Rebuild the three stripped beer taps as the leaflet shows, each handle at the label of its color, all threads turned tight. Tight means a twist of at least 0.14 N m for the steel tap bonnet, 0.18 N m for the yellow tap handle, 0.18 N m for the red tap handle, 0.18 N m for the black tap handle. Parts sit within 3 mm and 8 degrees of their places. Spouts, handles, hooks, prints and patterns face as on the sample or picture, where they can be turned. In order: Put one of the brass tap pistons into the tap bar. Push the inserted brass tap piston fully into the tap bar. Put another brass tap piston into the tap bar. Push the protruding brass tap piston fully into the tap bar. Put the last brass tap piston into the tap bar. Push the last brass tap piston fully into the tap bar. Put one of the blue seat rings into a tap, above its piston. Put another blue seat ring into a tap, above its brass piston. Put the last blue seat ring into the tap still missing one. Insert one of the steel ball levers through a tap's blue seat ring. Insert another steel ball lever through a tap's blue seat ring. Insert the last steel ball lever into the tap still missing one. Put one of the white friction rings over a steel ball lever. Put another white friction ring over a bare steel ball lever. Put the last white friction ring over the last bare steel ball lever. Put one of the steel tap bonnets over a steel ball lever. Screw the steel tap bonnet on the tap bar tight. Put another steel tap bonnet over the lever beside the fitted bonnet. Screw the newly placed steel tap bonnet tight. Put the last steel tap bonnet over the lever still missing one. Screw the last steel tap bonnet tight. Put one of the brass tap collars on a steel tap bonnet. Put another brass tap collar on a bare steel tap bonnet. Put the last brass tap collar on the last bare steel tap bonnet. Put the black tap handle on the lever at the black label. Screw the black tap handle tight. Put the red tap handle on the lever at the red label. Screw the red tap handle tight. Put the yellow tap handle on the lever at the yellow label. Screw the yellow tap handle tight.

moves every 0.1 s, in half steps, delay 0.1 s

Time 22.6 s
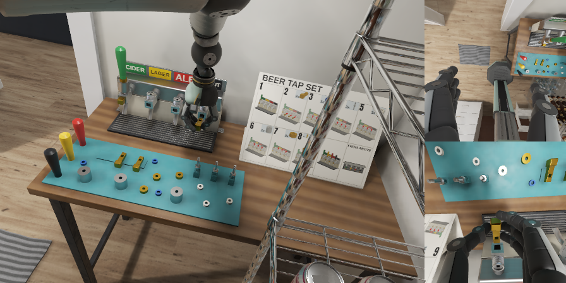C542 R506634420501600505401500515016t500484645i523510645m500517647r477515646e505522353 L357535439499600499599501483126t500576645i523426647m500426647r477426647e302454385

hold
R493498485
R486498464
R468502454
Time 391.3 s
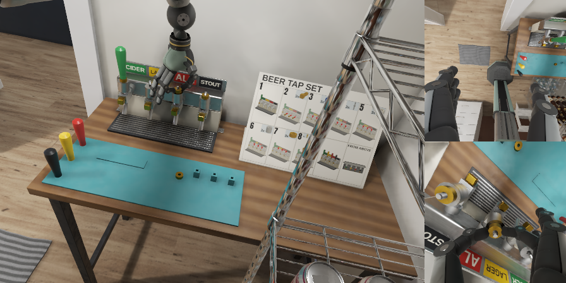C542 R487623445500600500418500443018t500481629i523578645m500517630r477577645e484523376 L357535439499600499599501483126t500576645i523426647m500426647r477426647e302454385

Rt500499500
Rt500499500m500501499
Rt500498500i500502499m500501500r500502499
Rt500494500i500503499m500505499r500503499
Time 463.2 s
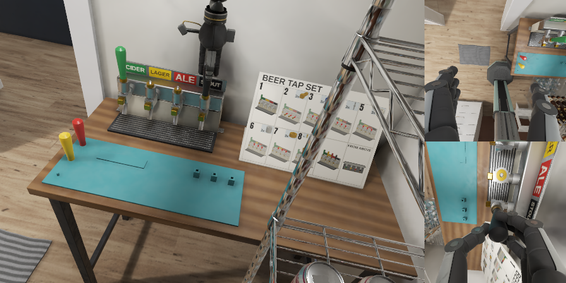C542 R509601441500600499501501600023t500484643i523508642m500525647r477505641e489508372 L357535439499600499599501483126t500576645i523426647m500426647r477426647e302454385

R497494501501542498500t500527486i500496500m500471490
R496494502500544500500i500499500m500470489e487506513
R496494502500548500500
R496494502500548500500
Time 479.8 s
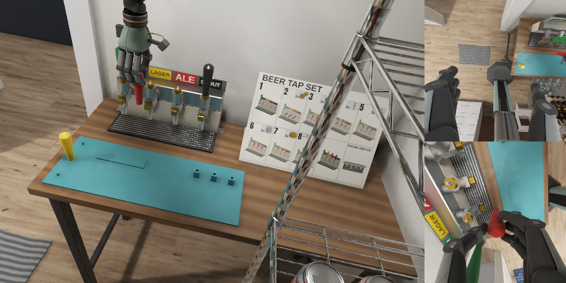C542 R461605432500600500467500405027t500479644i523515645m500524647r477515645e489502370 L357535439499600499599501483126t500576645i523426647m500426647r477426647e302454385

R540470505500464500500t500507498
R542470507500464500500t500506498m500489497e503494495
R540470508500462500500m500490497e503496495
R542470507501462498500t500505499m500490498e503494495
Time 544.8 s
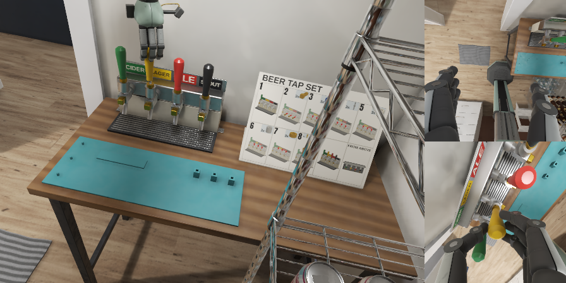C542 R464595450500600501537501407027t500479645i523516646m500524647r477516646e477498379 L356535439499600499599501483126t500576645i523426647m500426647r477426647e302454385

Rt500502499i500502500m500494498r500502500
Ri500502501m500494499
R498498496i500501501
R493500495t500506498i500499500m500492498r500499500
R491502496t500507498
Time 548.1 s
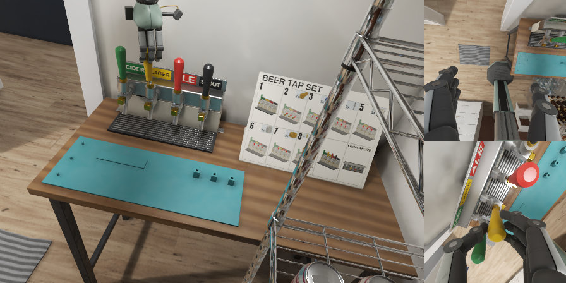C542 R464597449500600501537501407026t500479645i523517646m500523647r477517646e477499379 L356535439499600499599501483126t500576645i523426647m500426647r477426647e302454385

R499510497t500502499i500501500m500495498
R498510496
Rt500503499m500494498
Rt500506499i500499500m500493499r500499500
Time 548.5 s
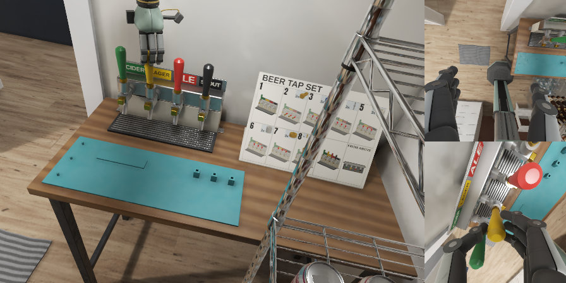C542 R464599449500600501537501407026t500479645i523518646m500523647r477518646e477501379 L357535439499600499599501483126t500576645i523426647m500426647r477426647e302454385

Rt500509497i500497499m500492498r500497499
hold
Rt500507498m500492498
Rt500505499m500493498r500500501
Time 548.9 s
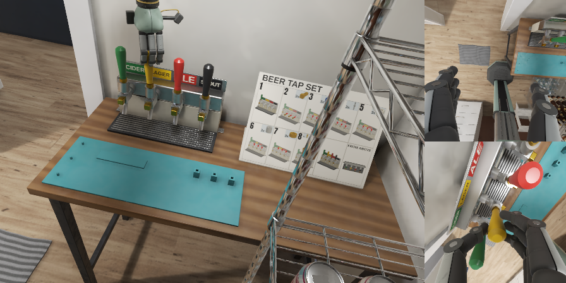C542 R464599449500600501537501407025t500480644i523515645m500523647r477515645e477501379 L356535439499600499599501483126t500576645i523426647m500426647r477426647e302454385

Rt500504499i500501500
hold
R499500497500502500500t500502500i500502501m500494499r500501500
R498500499500516500500r500502500
R498500499500532500500t500501500
R501500498500550500500i500501500m500495499
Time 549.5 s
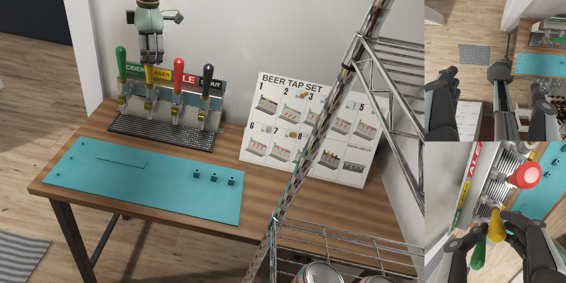C542 R464599449500600500533501405026t500479645i523517646m500523647r477517646e477501379 L356535439499600499599501483126t500576645i523426647m500426647r477426647e302454385

R501500498500568500500
R501500498501588498500i500501500r500501500
R501500498501600498500
R502500497501604498500e497516505
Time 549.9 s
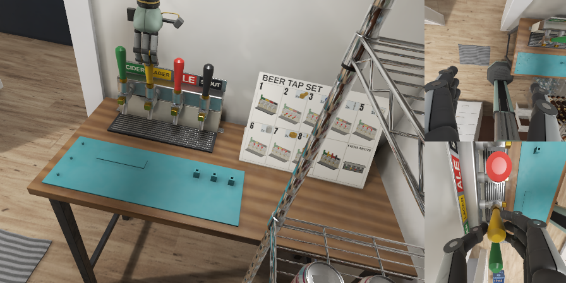C542 R465599450500600501474501404026t500479645i523518646m500523647r477518646e479506379 L357535439499600499599501483126t500576645i523426647m500426647r477426647e302454385

R502500497501606498500e495506504
R502500497501608498500t500503499r500499500e491502506
R502500497500606500500
R501498496500606500500e494508505
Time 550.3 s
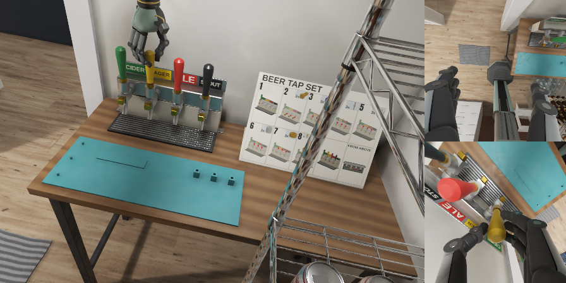C542 R465599449501600501413501452026t500479645i523518646m500523647r477518646e479507379 L356535439499600499599501483126t500576645i523426647m500426647r477426647e302454385

R502500494501606498500e495502504
R501500496501606498500e492496504
R499500494501606498500e492498504
R499498494501608498500e491500506
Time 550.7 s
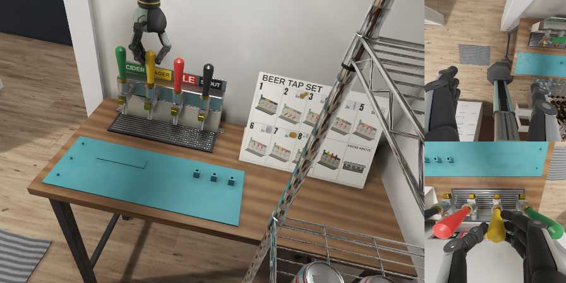C542 R466599449501600500404501528026t500479645i523518646m500523647r477518646e479506379 L356535439499600499599501483126t500576645i523426647m500426647r477426647e302454385

R499498494500606500500e491500506
R498500496500608500500
R498500496501608498500e495506504
R499498494501606498500e491500506
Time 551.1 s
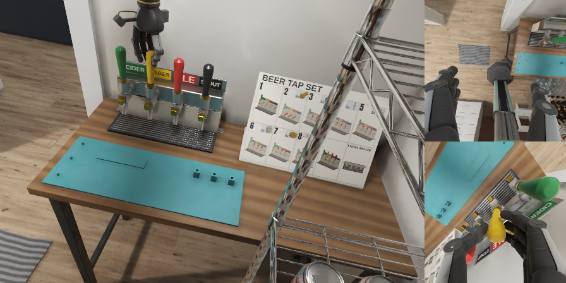C542 R465599449501600499445501584026t500479645i523518646m500523647r477518646e479506379 L356535439499600499599501483126t500576645i523426647m500426647r477426647e302454385

R497498493500604500500e491500506
R496500495500606500500e494508505
R498498496501608498500e494506505
R497500498501608498500
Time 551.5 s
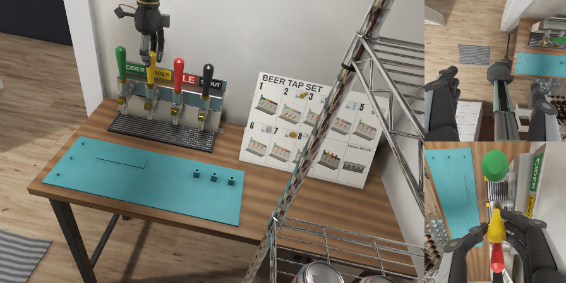C542 R465599448500600499531501595026t500479645i523518646m500523647r477518646e479506379 L356535439499600499599501483126t500576645i523426647m500426647r477426647e302454385

R497500498500600500500e493516507
R498498496500562500500
hold
R498498496500504500500
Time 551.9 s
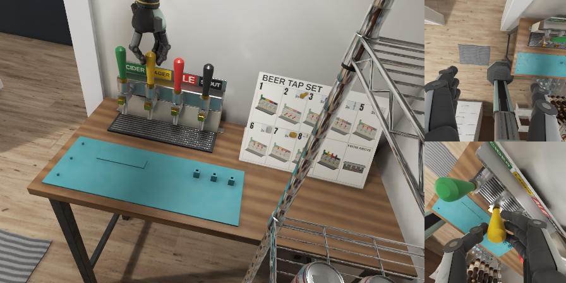C542 R464599449499600499577501563026t500479645i523518646m500523647r477518646e479508379 L357535439499600499599501483126t500576645i523426647m500426647r477426647e302454385

hold
hold
R499500497500498500500t500502499m500496499
Rt500501500m500499500
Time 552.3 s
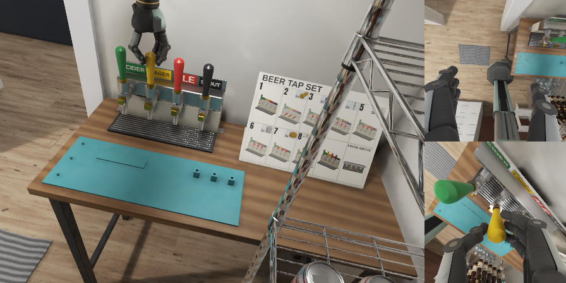C542 R464599448499600499578501562026t500479645i523518646m500523647r477518646e479508379 L356535439499600499599501483126t500576645i523426647m500426647r477426647e302454385

R499498497500494500500t500499500m500501500
R499498497500488500500i500501500r500501500
R499498497500476500500t500499500i500502500m500501500r500502500
R501498498500458500500t500499500i500502500m500501500
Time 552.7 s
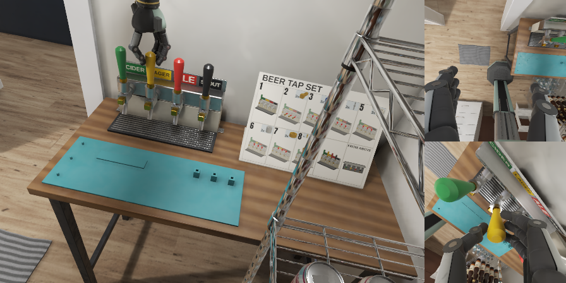C542 R464599449499600499575501566028t500478645i523518646m500524647r477518646e479508379 L356535439499600499599501483126t500576645i523426647m500426647r477426647e302454385

R501498498500430500500t500497500i500504500m500503500r500504500
R499498497502406501500t500493500i500507500m500506500r500508500
R501498496500396500500m500505499e488478504
R502498497500392500500m500502499
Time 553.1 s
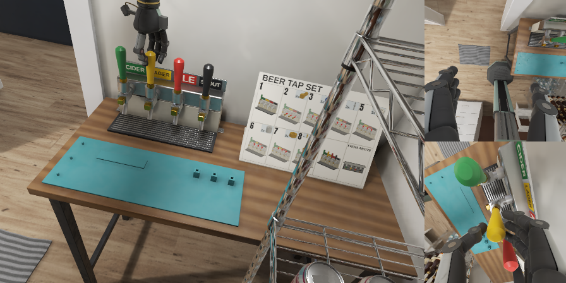C542 R465600449500600499526501597036t500474645i523524646m500528647r477523646e478504379 L357535439499600499599501483126t500576645i523426647m500426647r477426647e302454385

R499496497499392502500i500502501m500499500
R498498499499394502500m500498500r500501500
R498498499500394500500i500501500e488496507
R499498497500394500500e495504504
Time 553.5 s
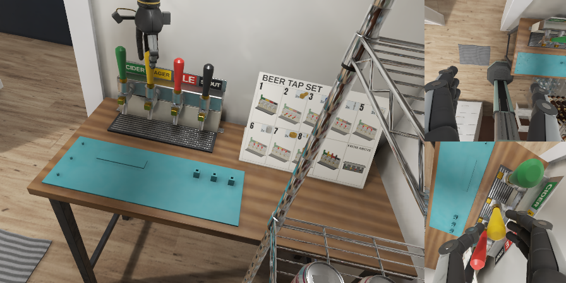C542 R465599449501600499447501585040t500471645i523527647m500528647r477527646e476501380 L356535439499600499599501483126t500576645i523426647m500426647r477426647e302454385

R501498498499394502500e498510503
R501498498499392502500
R498498499500392500500e495504504
R496498499500392500500
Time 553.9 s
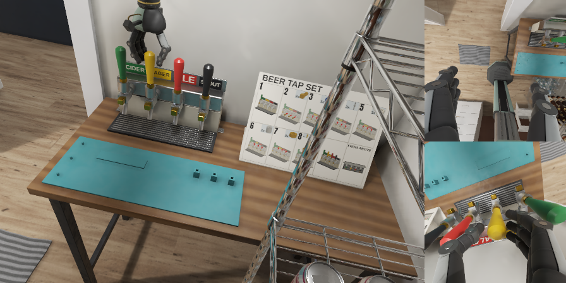C542 R466599449501600500405501531039t500471645i523527646m500528647r477527646e477501380 L357535439499600499599501483126t500576645i523426647m500426647r477426647e302454385

R497500498499392502500e495506504
R498496499499394502500e499508502
R499500497500392500500e498508503
R497498498502394501500e494502505
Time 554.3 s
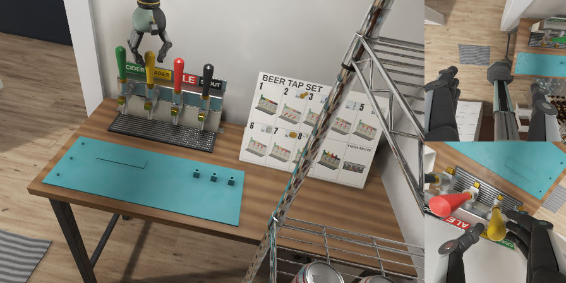C542 R465599449501600500412501452039t500471645i523527646m500528647r477527646e477501379 L356535439499600499599501483126t500576645i523426647m500426647r477426647e302454385

R497498498500394500500e495504504
R497496498500392500500e494506505
R497498498499392502500
R497498498499394502500e491504506
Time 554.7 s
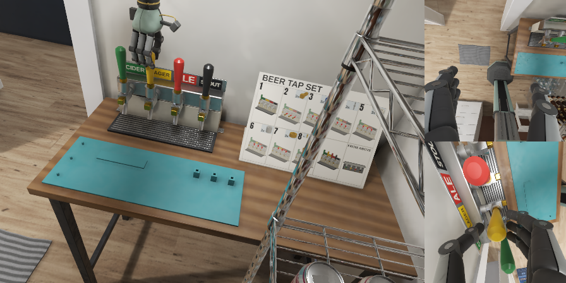C542 R465599449500600501474501403039t500471645i523527646m500528647r477527646e478501379 L357535439499600499599501483126t500576645i523426647m500426647r477426647e302454385

R498498496500394500500
R499500494500392500500e495506504
R498496496502392501500e497508505
R499498494499394502500e495506504
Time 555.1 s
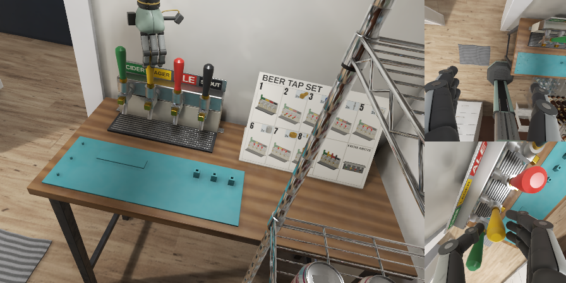C542 R464599450499600500552501415039t500471645i523527646m500528647r477527646e477500379 L356535439499600499599501483126t500576645i523426647m500426647r477426647e302454385

R498498496500392500500e490504508
R498498496500394500500
R499498494499394502500
R499498494499398502500
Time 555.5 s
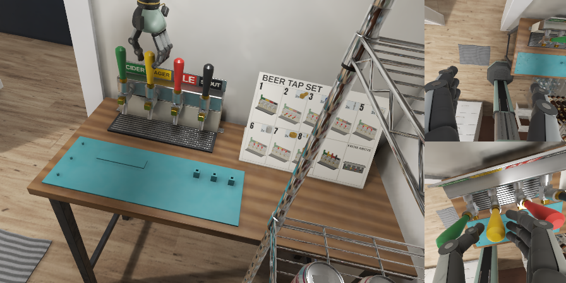C542 R465600449499600500597501477039t500471645i523527646m500528647r477527646e477500380 L357535439499600499599501483126t500576645i523426647m500426647r477426647e302454385

R498496496500438500500
hold
R499498497502498501500
hold
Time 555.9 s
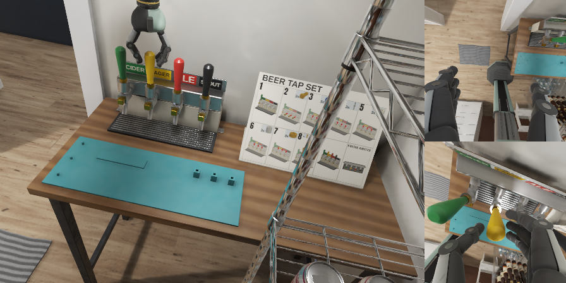C542 R464599449499600499597501526039t500471645i523527646m500528647r477527646e475497380 L356535439499600499599501483126t500576645i523426647m500426647r477426647e302454385

R499498497500500500500
hold
Rt500502500i500499500m500498500r500499500
Rt500506500i500495500m500495500r500496500
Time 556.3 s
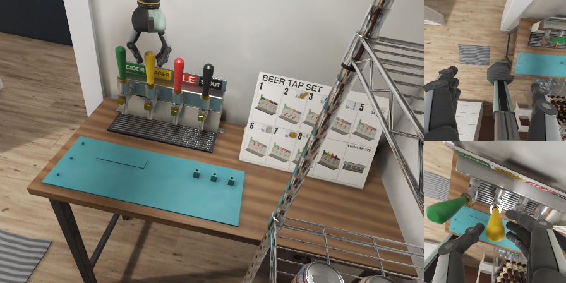C542 R464599449499600499597501526039t500471645i523527646m500528647r477527646e475497380 L357535439499600499599501483126t500576645i523426647m500426647r477426647e302454385

R498498496500502500500i500492500
Rt500506500i500496500m500495500r500496500
R498498496500504500500t500506500i500496500m500495500r500496500
R497498498500508500500i500496500m500495500r500496500
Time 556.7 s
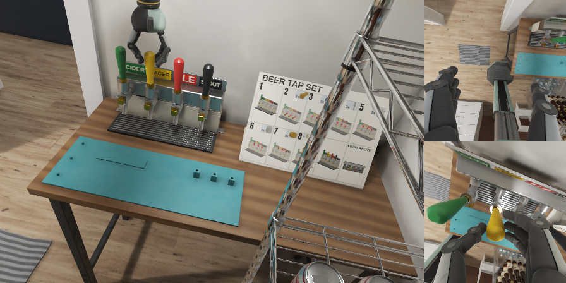C542 R464599449499600499597501525029t500476645i523521646m500523647r477523646e475497380 L356535439499600499599501483126t500576645i523426647m500426647r477426647e302454385

R497498498500514500500t500500499m500500499r500496500
R497498498500532500500t500504498i500499500m500497499r500499500
R496498499501550498500t500511496i500498499m500493498r500497499
R497500501501574498500t500517494i500495498m500490497r500495498
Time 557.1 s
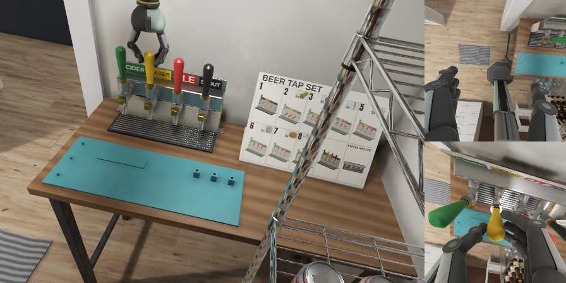C542 R464599449499600499600501506027t500478645i523518646m500523647r477519646e476499380 L356535439499600499599501483126t500576645i523426647m500426647r477426647e302454385

R497498501500594500500t500517494i500494498m500488497r500494498
R500498500500604500500m500486496
R500498500501608498500t500513495i500497499m500483496r500497499
R500498500501606498500t500512496
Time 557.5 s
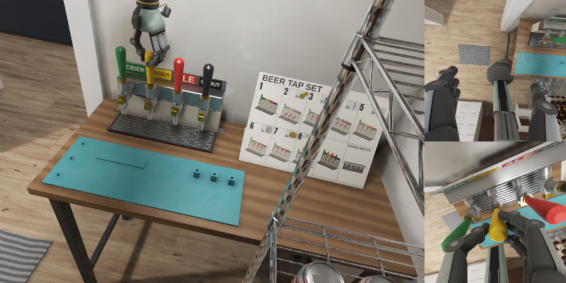C542 R464600450499600500580501440025t500483644i523513644m500525647r477514644e478504380 L356535439499600499599501483126t500576645i523426647m500426647r477426647e302454385

R501498498500606500500t500510496m500485496r500499500
R501498498500604500500t500509497i500501501m500486497r500500501e498514503
R503498499501606498500t500508497m500487497r500501501
R502498497501606498500t500507498i500502501m500488497r500502501e491498506
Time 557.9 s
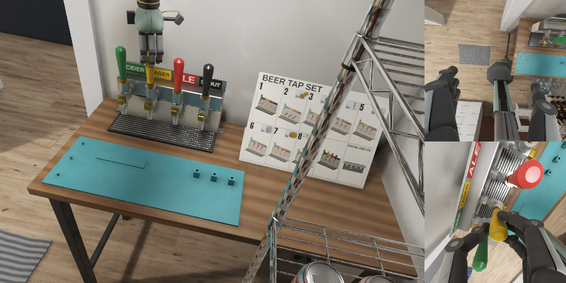C542 R464600450499600500523501403025t500483644i523512644m500526647r477513644e479507380 L357535439499600499599501483126t500576645i523426647m500426647r477426647e302454385

R502498497501606498500t500506498
R502498497501608498500t500505498i500502500m500489497r500502500e496502502
R503500495500606500500t500504498r500502500e495506504
R502498494501606498500t500504499m500490498e495504504
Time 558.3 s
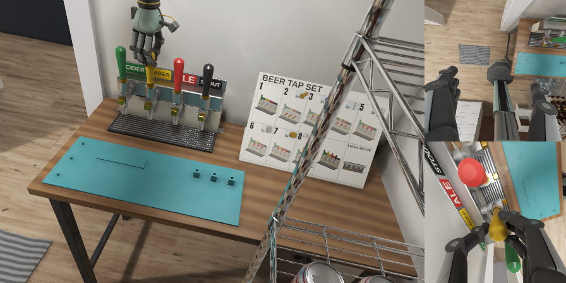C542 R465599450500600501438501421026t500482645i523514645m500525647r477515645e479507379 L356535439499600499599501483126t500576645i523426647m500426647r477426647e302454385

R502498494501608498500t500505498m500487497e496500502
R501498496501606498500t500508497i500499500m500486496r500499500e492498504
R501498496501606498500t500509497e492498504
R499498494501608498500e495504504
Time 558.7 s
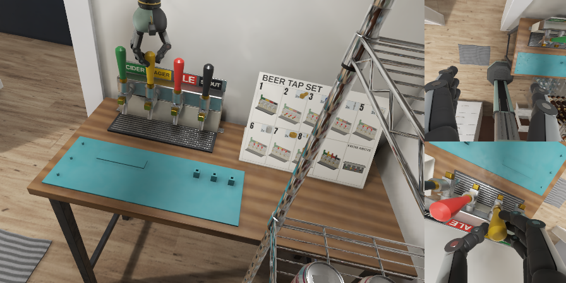C542 R466600449501600500402501479026t500481645i523515645m500525647r477516645e479506379 L356535439499600499599501483126t500576645i523426647m500426647r477426647e302454385

R500498493500606500500e495504504
R497500493500608500500e492498504
R497498493501606498500t500508497m500488497
R496498495501606498500e491500506
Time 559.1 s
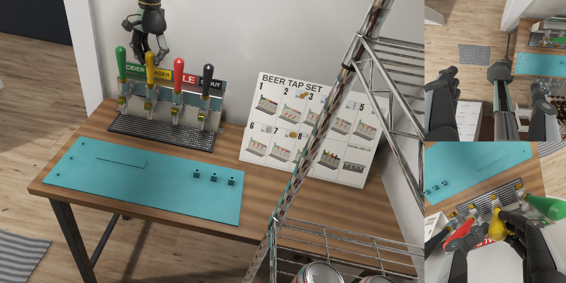C542 R466600449501600500423501564025t500482645i523514645m500525647r477515645e479506379 L356535439499600499599501483126t500576645i523426647m500426647r477426647e302454385

R496500495500606500500t500507498r500501500
R496498495500606500500i500501500e491500506
R496498495500608500500m500487497
R495498497501606498500e490504508
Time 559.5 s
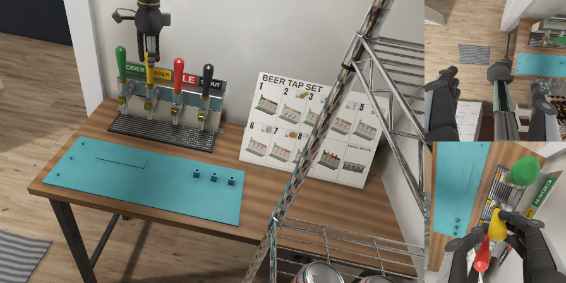C542 R465600448500600499492501600026t500481645i523514645m500525647r477515645e479506379 L356535439499600499599501483126t500576645i523426647m500426647r477426647e302454385

R495500497501608498500
R494500498500608500500
R497500498500598500500e493516507
R498500499500560500500
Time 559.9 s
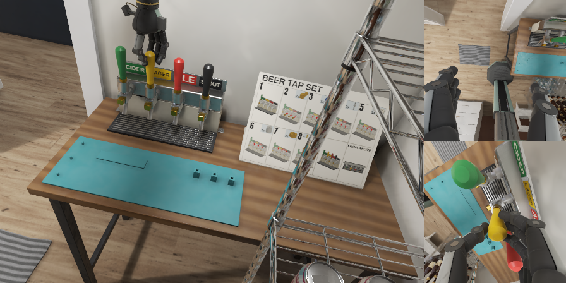C542 R464600448499600499559501581025t500481645i523515645m500524647r477516645e480509379 L356535439499600499599501483126t500576645i523426647m500426647r477426647e302454385

R497498498500522500500t500507498m500488497
hold
hold
R499500497t500505498m500491497
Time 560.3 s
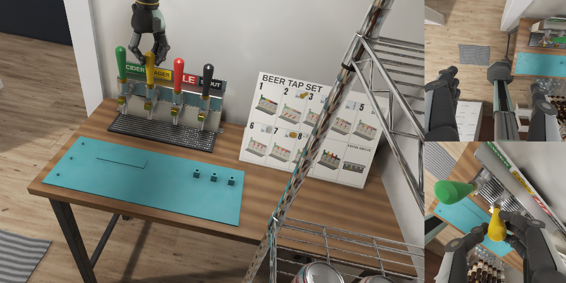C542 R464600448499600499578501562026t500481645i523515645m500524647r477516645e480509379 L357535439499600499599501483126t500576645i523426647m500426647r477426647e302454385

R499500497500498500500t500502499m500497499
R501498498500494500500t500499500m500501500
R501498498500488500500i500501500r500501500
R501498498500476500500t500499500i500502500m500501500r500502500
R499500497500458500500t500499500m500501500r500502500
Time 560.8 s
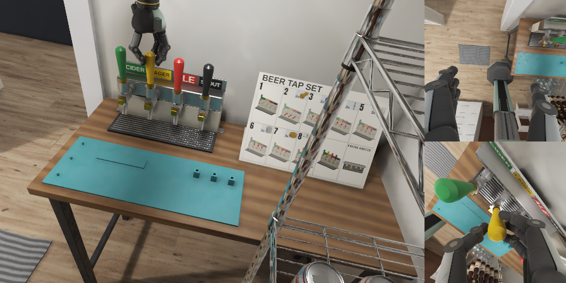C542 R464600449499600499574501568028t500479645i523515645m500525647r477516645e479509379 L356535439499600499599501483126t500576645i523426647m500426647r477426647e302454385

R499498497500430500500t500497500i500504500m500503500r500504500
R501498498500406500500t500492500i500508501m500506500r500508501
R501496498500394500500i500509501m500505500r500508501
R501498496500392500500i500507501m500502499r500507501e488478504
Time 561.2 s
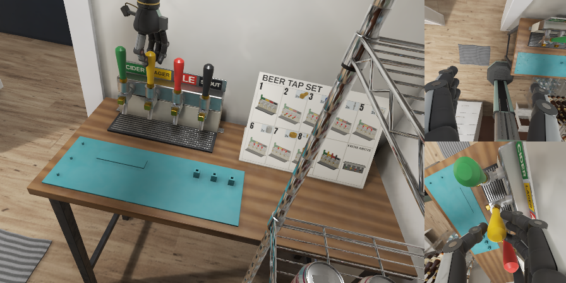C542 R465600449500600499535501594034t500477645i523519645m500528647r477520645e478507380 L357535439499600499599501483126t500576645i523426647m500426647r477426647e302454385

R499498497500394500500i500505501m500499500
R501496498499394502500m500497500
R501496498499394502500m500497500
R499498497502392501500e492494504
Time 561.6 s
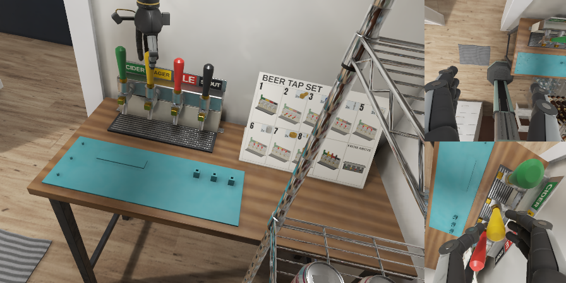C542 R465600449501600499448501585040t500471645i523527647m500529647r477527646e476501380 L356535439499600499599501483126t500576645i523426647m500426647r477426647e302454385

R498498499500392500500e495504504
R499498497499392502500e498510503
R498500499499394502500
R498500499500394500500e495504504
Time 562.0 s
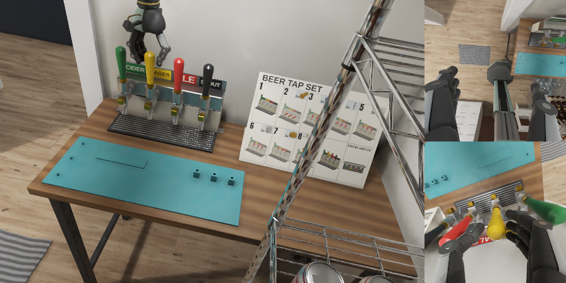C542 R465600449501600500405501530039t500471645i523527647m500528647r477527646e477501380 L356535439499600499599501483126t500576645i523426647m500426647r477426647e302454385

R498496499500392500500e498510503
R499498497500392500500
R497498498500394500500e495504504
R496496499499394502500
